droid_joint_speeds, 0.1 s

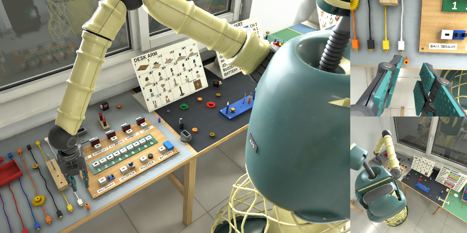R joints 123 14 24 98 -48 -38 -57, 767 -128 157, 1 0 -100, -98 -18 -1, 29. Torso joints 703. Base. Camera 537 539 1017, -13 -74 -66, -98 18 0

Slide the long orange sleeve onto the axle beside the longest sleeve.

[-0.09, -0.08, 0.05, -0.01, -0.06, 0.07, -0.09, 0.74, -0.001, 0.000, 0.000, 0.00]
